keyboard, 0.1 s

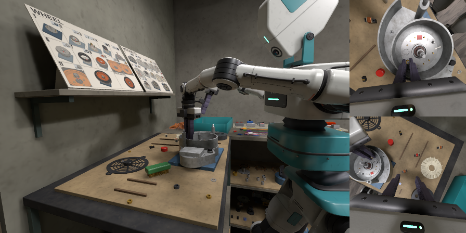R 169 90 1016, -37 93 2, 4 0 100, 54. L 66 216 811, 0 100 0, 62 0 -78, 12. Base. Camera 1153, 0 11 99, 100 3 0

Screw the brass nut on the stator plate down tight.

L> e12 x12
